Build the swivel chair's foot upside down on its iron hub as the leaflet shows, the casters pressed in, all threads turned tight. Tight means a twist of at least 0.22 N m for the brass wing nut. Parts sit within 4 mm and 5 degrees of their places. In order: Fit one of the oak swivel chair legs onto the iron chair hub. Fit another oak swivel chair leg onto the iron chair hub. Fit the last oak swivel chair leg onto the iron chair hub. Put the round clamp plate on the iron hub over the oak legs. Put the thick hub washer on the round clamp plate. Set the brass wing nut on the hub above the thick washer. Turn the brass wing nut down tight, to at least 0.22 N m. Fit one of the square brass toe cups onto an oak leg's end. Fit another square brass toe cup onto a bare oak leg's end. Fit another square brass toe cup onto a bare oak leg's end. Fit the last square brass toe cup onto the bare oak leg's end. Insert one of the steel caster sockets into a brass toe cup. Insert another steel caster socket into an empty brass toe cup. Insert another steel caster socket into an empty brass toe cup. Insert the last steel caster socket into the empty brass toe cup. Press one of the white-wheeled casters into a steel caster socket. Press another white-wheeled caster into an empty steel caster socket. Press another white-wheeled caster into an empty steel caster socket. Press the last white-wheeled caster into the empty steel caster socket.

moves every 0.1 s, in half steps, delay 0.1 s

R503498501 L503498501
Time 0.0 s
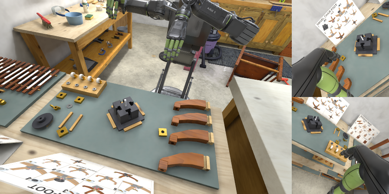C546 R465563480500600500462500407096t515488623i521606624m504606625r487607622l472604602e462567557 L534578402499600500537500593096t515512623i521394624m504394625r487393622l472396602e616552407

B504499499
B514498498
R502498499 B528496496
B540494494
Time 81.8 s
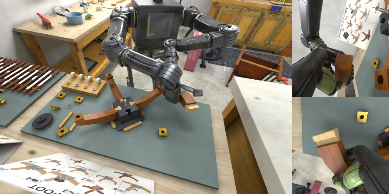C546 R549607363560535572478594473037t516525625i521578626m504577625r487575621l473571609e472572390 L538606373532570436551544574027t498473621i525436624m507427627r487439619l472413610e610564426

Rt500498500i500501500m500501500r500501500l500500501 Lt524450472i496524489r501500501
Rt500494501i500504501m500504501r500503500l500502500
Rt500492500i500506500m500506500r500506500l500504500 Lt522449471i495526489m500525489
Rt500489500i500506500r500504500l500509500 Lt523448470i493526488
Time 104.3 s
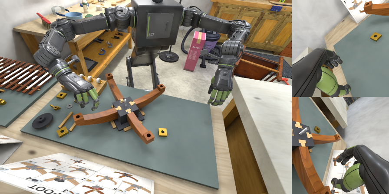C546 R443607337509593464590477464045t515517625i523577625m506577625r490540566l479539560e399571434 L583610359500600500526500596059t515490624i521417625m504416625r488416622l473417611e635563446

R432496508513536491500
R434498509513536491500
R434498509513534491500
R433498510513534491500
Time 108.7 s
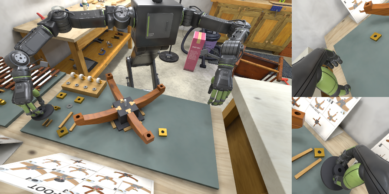C546 R390624348515599498518495402026t515527624i524567625m506569625r490540558l479540553e395565444 L583610360500600500526500597059t515490624i521417625m504416625r488416622l473417611e635563446

R567418509497462502500
R567428512497462502500r500501499l500501499
R567440512496460500500
R567456512497460502500
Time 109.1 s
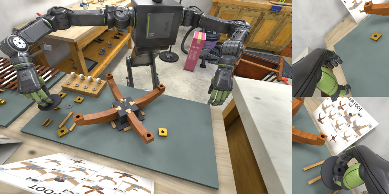C546 R404610350513599500545494411026t515528624i524567625m506569625r490542557l478542551e395563445 L583610359500600500526500597059t515490624i521417625m504416625r488416622l473417611e635563446

R569468511497462502500r499501499l500500499
R567478512497462502500
R567484512497460502500
R567490512497460502500
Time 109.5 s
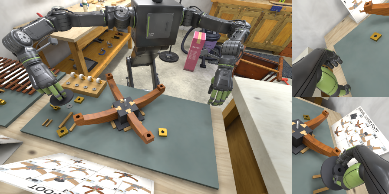C546 R418606352511599502569494428025t515528624i524567625m506569625r490542556l478542551e396566441 L583610359500600500526500597059t515490624i521417625m504416625r488416622l473417611e635563446

R567494512498462501500
R567494512498462501500
R569494511497462502500
R567494512497462502500
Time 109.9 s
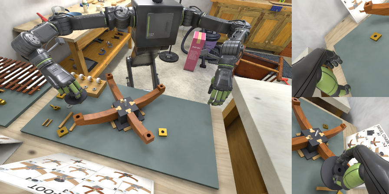C546 R432606354509600503587494451025t515528624i524567625m506569625r490542556l478542551e399569435 L583610359500600500526500596059t515490624i521417625m504416625r488416622l473417611e635563446

R568494514497462502500
R567494512497462502500e521512463
R567496512497462502500e523510462
R567496512497462502500
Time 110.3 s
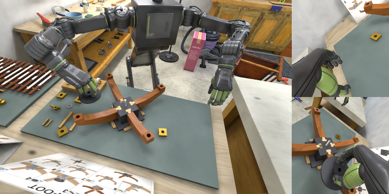C546 R447606356506600503597495478025t515528624i524567625m506569625r490542556l478542551e403572428 L583610359500600500526500596059t515490624i521417625m504416625r488416622l473417611e635563446

R565498513497462502500t501523493r500501500
R567500512497462502500
R567502512497462502500
R567504512497462502500
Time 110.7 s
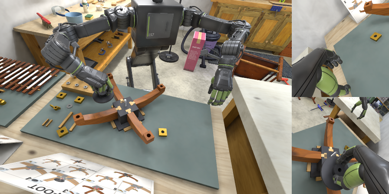C546 R461608358503600502600497506026t515527624i524567625m506569625r490543556l478542551e409576419 L583610359500600500526500597059t515490624i521417625m504416625r488416622l473417611e635563446

R567504512498462501500
R568506514498460501500
R565508513497462502500
R557510511497468502500e541506464
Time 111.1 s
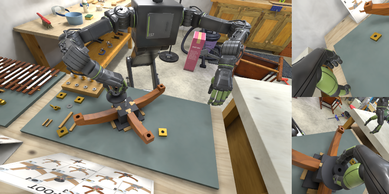C546 R475610360501600501594499535026t515527624i524567625m506569625r490543556l478542551e419579410 L583610359500600500526500596059t515490624i521417625m504416625r488416622l473417611e635563446

R544510510497476502500e532504475
R526508507498486501500e521504484
R510502505500494500500
hold
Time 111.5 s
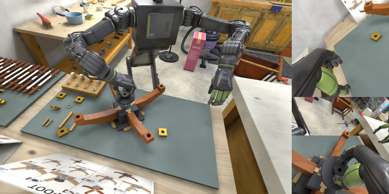C546 R481613361500600500589500546026t515528624i524567625m506569625r490543556l478542551e423580407 L583610359500600500526500596059t515490624i521417625m504416625r488416622l473417611e635563446

hold
hold
R500504500
R501514497501500502500
R501512497
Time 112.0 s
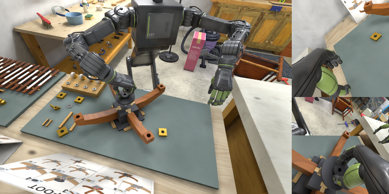C546 R481614360500600500589500546026t515527624i524567625m506569625r490543556l478542551e423580407 L583610359500600500526500596059t515490624i521417625m504416625r488416622l473417611e635563446

R503506501
R502504503
R500506504t502523492i498490497m500486494
R499502503
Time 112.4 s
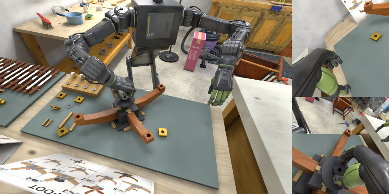C546 R481617360499600501589500546026t515528624i524567625m506569625r490543556l478542551e424581407 L583610359500600500526500596059t515490624i521417625m504416625r488416622l473417611e635563446

R501498502
hold
hold
R502508503
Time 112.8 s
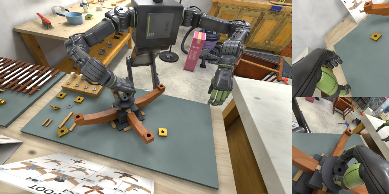C546 R481618360499600501589500546026t515527624i524567625m506569625r490543556l478542551e424582407 L583610359500600500526500596059t515490624i521417625m504416625r488416622l473417611e635563446

R502522503501500502500
R501530502
R501530502
R502524503
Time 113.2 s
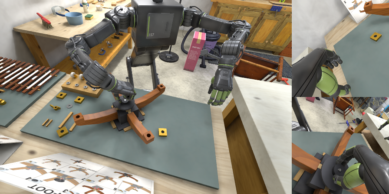C546 R481624360498600502589501546026t515528624i524567625m506569625r490543556l478542551e424584407 L583610359500600500526500596059t515490624i521417625m504416625r488416622l473417611e635563446

R500516504t502518495i498492498m500489496
R501504502t500506499i499497500m500496499
Rt500499500i500501500m500501500
Rt500497500i500503500m500503500
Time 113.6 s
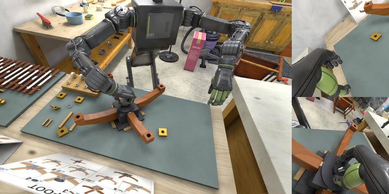C546 R481627360498600501589501546027t515527625i524567625m506570625r490543556l478542551e424585408 L583610360500600500526500596059t515490624i521417625m504416625r488416622l473417611e635563446

R499500503t500496500i500505500m500505500
Rt500488500i500512500m500511500r500498503l501499504
Rt500490500i500508500m500507500r500497504l500499503
Rt500494500m500503500r500498507l501498506
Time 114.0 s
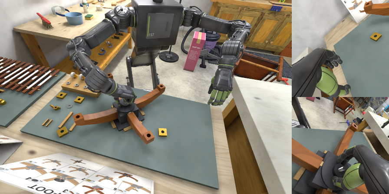C546 R481627360498600501589501546044t515518625i524576625m506578626r490542558l478541552e424585408 L583610359500600500526500596059t515490624i521417625m504416625r488416622l473417611e635563446

Rl500499503
Rr500499503
R501494502r500500502l500500502
R501478502r500500502
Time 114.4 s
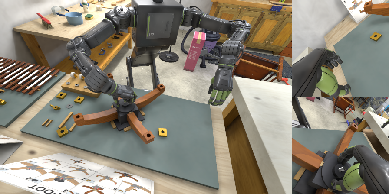C546 R481627360498600501589501546048t515515625i524578625m506579626r490540563l478539556e424585408 L583610359500600500526500596059t515490624i521417625m504416625r488416622l473417611e635563446

R501458502
R500450504r500500502l501500502
R502454503r500500501
R501472502
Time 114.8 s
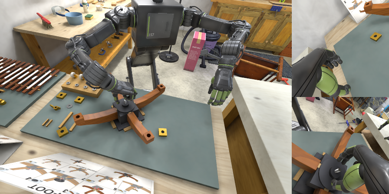C546 R481619360498600501589501546048t515515625i524578625m506579626r490540566l478539559e424582407 L583610359500600500526500596059t515490624i521417625m504416625r488416622l473417611e635563446

hold
hold
hold
hold
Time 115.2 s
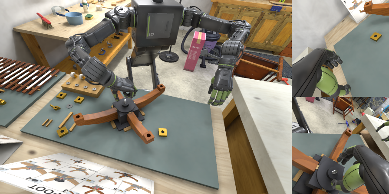C546 R481617360498600501589501546048t515515625i524578625m506579626r490540566l479539560e424582407 L583610359500600500526500596059t515490624i521417625m504416625r488416622l473417611e635563446

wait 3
Rt501499500i500502501m500499499
Rt500494501i498508502m500489495
Rt500484501i495518501m499474480
Rt500477499i494522498m500468462
Rt500479497i493518496m501478458
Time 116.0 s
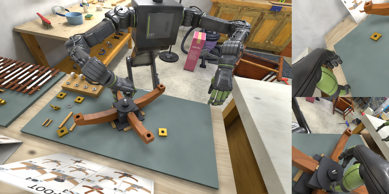C546 R481617360498600501589501546059t515500626i519596626m505552604r490540566l479539560e424582407 L583610359500600500526500596059t515490624i521417625m504416625r488416622l473417611e635563446

Ri496510497m501491471
Ri498504499m500499488
Rm500500496
hold
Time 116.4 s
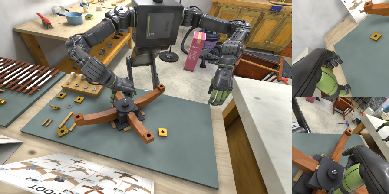C546 R481617360498600501589501546072t515488623i515606624m506544575r490540566l479539560e424582407 L583610359500600500526500596059t515490624i521417625m504416625r488416622l473417611e635563446

R499498503t501504501i500497501
R483498506498502501500t501516501i500488502e489492505
R459498510498506501500t500517498e471492521
R430498514500512500500t500514495i500487497e454490536
R411498516500514500500t500511488i500489491e446486546
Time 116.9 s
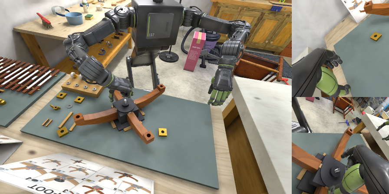C546 R475617361498600501590501544050t515504623i515594626m506544575r490540566l479539560e418580411 L583610359500600500526500596059t515490624i521417625m504416625r488416622l473417611e635563446

R399498517500516500500t500511485i500487483
R398498518499516498500t500508489i500489485
R398498518499516498500t500506494i500497493
R399496517500514500500i501497498
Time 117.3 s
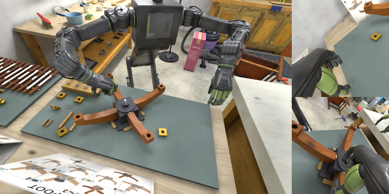C546 R453618364499600500595501533030t516516608i516577608m506544575r490540566l479539560e406576423 L583610360500600500526500596059t515490624i521417625m504416625r488416622l473417611e635563446

R399498517500514500500t501503499i501497499m500500499
R399502517500516500500t500500499i500500499
R402514517500516500500i500499500
R406528517500514500500
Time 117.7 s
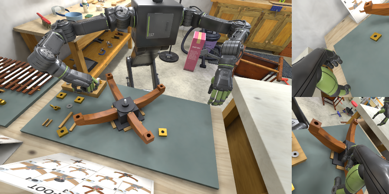C546 R431618368500600500598500521027t516518606i516576608m506544574r490540566l479539560e400572432 L583610359500600500526500596059t515490624i521417625m504416625r488416622l473417611e635563446

R413546515500514500500i500499500
R421562514498512501500t500501500
R432572512498510501500
R438576511498510501500
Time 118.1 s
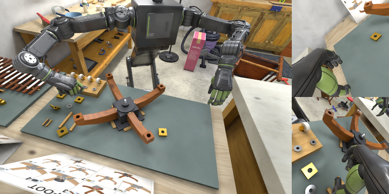C546 R412630371500600500599500512026t516518606i516575608m506544574r490540566l479539560e398573436 L583610359500600500526500597059t515490624i521417625m504416625r488416622l473417611e635563446

R448568512501508502500
R460554509501506502500
R478530507
R493510504498502501500
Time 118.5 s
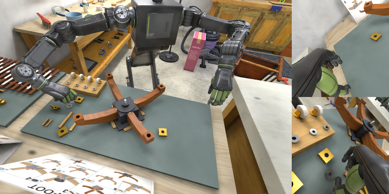C546 R402644372500600501600500507026t516519606i516575608m506544574r490540566l479539560e400577434 L583610359500600500526500597059t515490624i521417625m504416625r488416622l473417611e635563446

hold
hold
hold
hold
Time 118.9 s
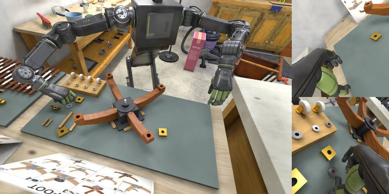C546 R401644372500600500600500506026t516519606i516575608m506544574r490540566l479539560e400577434 L583610359500600500526500597059t515490624i521417625m504416625r488416622l473417611e635563446

hold
R503496501
hold
R501496502
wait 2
R502508503
R503524508e503504493
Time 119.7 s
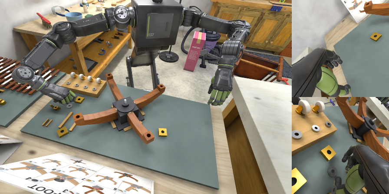C546 R401644372500600500600500506026t516519606i516575608m506544574r490540566l479539560e400577434 L583610359500600500526500596059t515490624i521417625m504416625r488416622l473417611e635563446

R503532508
R502528506
R502526506501500502500
R500524504
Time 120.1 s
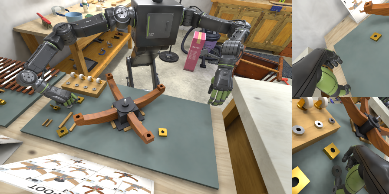C546 R401651373500600500600500506026t516519606i516575608m506544574r490540566l479539560e401579433 L583610359500600500526500596059t515490624i521417625m504416625r488416622l473417611e635563446

R502516503
hold
hold
Rt501504500i501495500
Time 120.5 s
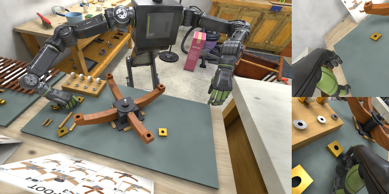C546 R401654373499600500600501506026t516519606i516575608m506544574r490540566l479539560e402580432 L583610359500600500526500596059t515490624i521417625m504416625r488416622l473417611e635563446

hold
Rt501504500i501495500
Ri500495500
Ri500495500
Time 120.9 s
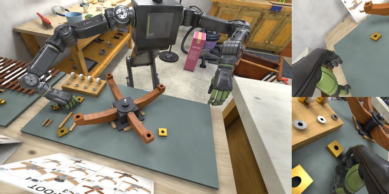C546 R401654373499600500600501506019t517523606i517569608m506544574r490540566l479539560e402580432 L583610359500600500526500597059t515490624i521417625m504416625r488416622l473417611e635563446

Rt500503500i500495500
Rt500503500i500495500
Rt500504500i500495500m500500501
Rt500500499i500499499
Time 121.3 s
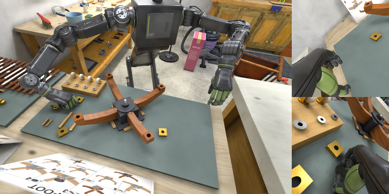C546 R401654373499600500600501506015t517525607i517565609m506543574r490540566l479539560e402580432 L583610360500600500526500597059t515490624i521417625m504416625r488416622l473417611e635563446

Rt500503499i501497498m500500499r500500499l500500499
Rt500505498i501494497m500500497r500500497l500500497
Rt500506498l501500497
R501494502i501493497m500500497r500500497
R501482502m500500497r500500497l501501498
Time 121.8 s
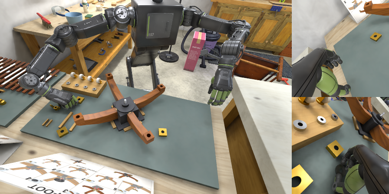C546 R401654373499600500600501506014t517526607i517566608m506544571r490540563l479539557e402580432 L583610359500600500526500596059t515490624i521417625m504416625r488416622l473417611e635563446

R504470502m500500497l500500498
R507466503500498500500m500500497r500500497l500500498
R514460500500496500500m500500497r500500497l500500498
R529442498500492500500
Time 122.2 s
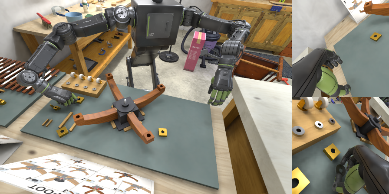C546 R403647373499600501600501508014t517526607i517566608m506544567r490540560l479540554e400577434 L583610360500600500526500596059t515490624i521417625m504416625r488416622l473417611e635563446

R543426494500488500500m500500497r500501497l500501498
R552416493500484500500
R560412493499484498500
R566414491499482498500m500501498r500501499l500501499
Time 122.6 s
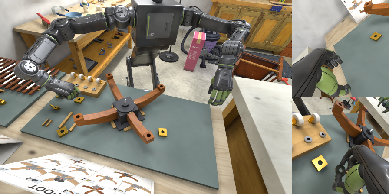C546 R413631371499600500598501518014t517526607i517566608m506544564r490541557l478541552e399572435 L583610359500600500526500597059t515490624i521417625m504416625r488416622l473417611e635563446

R573424492500480500500
R585444488500476500500
R596462486500472500500r500502499
R602478485500472500500e533516448
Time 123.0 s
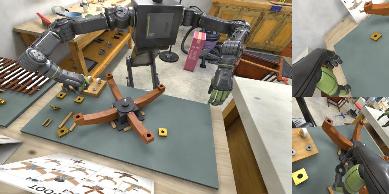C546 R431618368499600500594501535014t517526607i517566608m506545563r490542556l478542551e402574429 L583610360500600500526500596059t515490624i521417625m504416625r488416622l473417611e635563446

R605490486500472500500
R605496486501470497500
R605498486501470497500
R605498486499472498500
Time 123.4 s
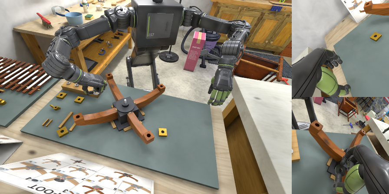C546 R454618364500600500584500555014t517526607i517566608m506545563r490543556l478542551e412578416 L583610359500600500526500596059t515490624i521417625m504416625r488416622l473417611e635563446

R603498487500472500500
R603496487500472500500
R596498486499474498500e573506447
R573504492499480498500e556502462
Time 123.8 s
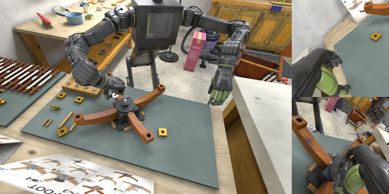C546 R475618361500600500571500571014t517526607i517566608m506545563r490543556l478542551e427581404 L583610359500600500526500597059t515490624i521417625m504416625r488416622l473417611e635563446

R546508497498486501500
R522504500
R506500501
hold
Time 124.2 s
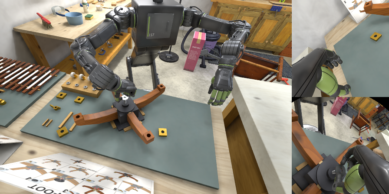C546 R482619360499600500566501575014t517526607i517566608m506545563r490543556l478542551e432582402 L583610360500600500526500596059t515490624i521417625m504416625r488416622l473417611e635563446

R499498503
hold
hold
R500506504502500499500
R502516506503500501500
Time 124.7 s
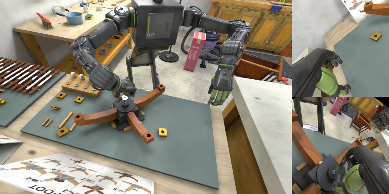C546 R481619360500600500566500575014t517526607i517566608m506545563r490543556l478542551e432582402 L583610359500600500526500597059t515490624i521417625m504416625r488416622l473417611e635563446

R500516504
R501510502
R501508502
R502510503
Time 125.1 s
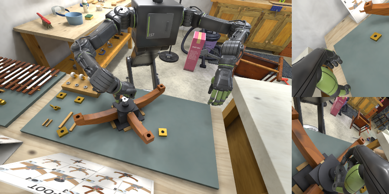C546 R482623360499600501566500575014t517526607i517566608m506545563r490543556l478542551e432583402 L583610359500600500526500596059t515490624i521417625m504416625r488416622l473417611e635563446

R499508503
hold
hold
hold
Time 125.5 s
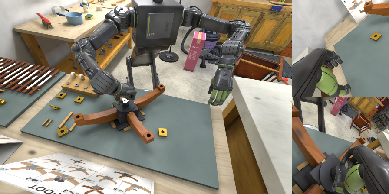C546 R481624360499600501566500575014t517526607i517566608m506545563r490543556l478542551e432584402 L583610359500600500526500596059t515490624i521417625m504416625r488416622l473417611e635563446

hold
R499498503
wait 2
R499508503500500504500
R499518503500500507500
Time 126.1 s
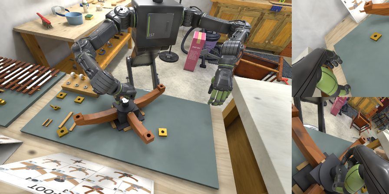C546 R481624360499600501566500575014t517526607i517566608m506545563r490543556l478542551e433584402 L583610359500600500526500596059t515490624i521417625m504416625r488416622l473417611e635563446

R499520503
R499514503t500503498i501494498
Rt500501499i500498499
Rt500499500i500501500
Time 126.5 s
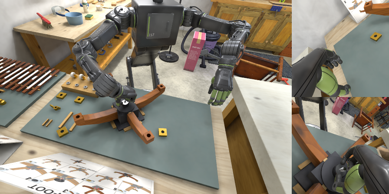C546 R481628360496600501566502575014t517526607i517566608m506545563r490543556l478542551e433585402 L583610359500600500526500596059t515490624i521417625m504416625r488416622l473417611e635563446

Rt500496500i500503500
Rt499494501i499505500
Rt499492500i499511500m500499505r500498504l500499501
Ri499508499m500498507l501498505
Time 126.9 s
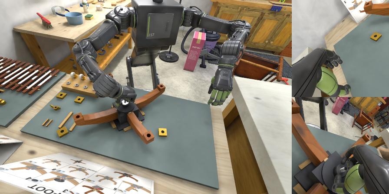C546 R481629360496600501566502575021t516521607i517570608m506545563r490543556l478542551e433585402 L583610359500600500526500596059t515490624i521417625m504416625r488416622l473417611e635563446

Rt500497499m500499509r500498507l500499504
R501496502m500500506r500500504l500499503
R499484503m500500503r500500504l500500502
R499472503m500500503
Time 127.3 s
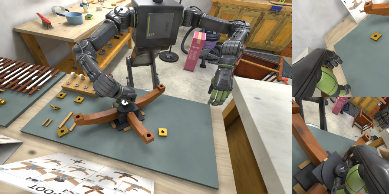C546 R481628360496600501566502575028t516517606i516577607m506543572r490541563l478540556e433585402 L583610360500600500526500596059t515490624i521417625m504416625r488416622l473417611e635563446

R501464502m500501502l500500502
R501468502m500501502r500500502
R501480502l500500502
Rr500499501
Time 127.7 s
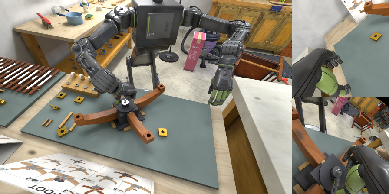C546 R481622360496600501566502575028t516517606i516577607m506544574r490541565l478540558e433583401 L583610360500600500526500596059t515490624i521417625m504416625r488416622l473417611e635563446

Rl501499501
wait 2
Rt500498504i499503506
Rt503491512i498512514
Rt501481517i499522516
